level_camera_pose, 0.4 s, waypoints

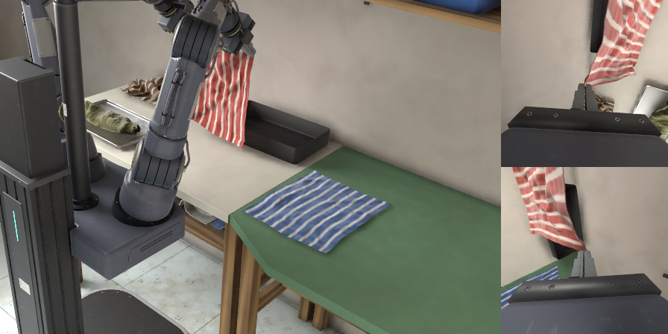R 37 566 1713, 46 69 56, 44 -72 54, 1. L -149 564 1868, 46 69 56, -44 72 -53, 2. Base. Camera 919, 3 49 87, 100 -7 0
R509642678546569556544428554001 L463641717546569556456572447002 B500500500

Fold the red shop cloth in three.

R509641678546569556544428554000 L463641717546569556456572446001
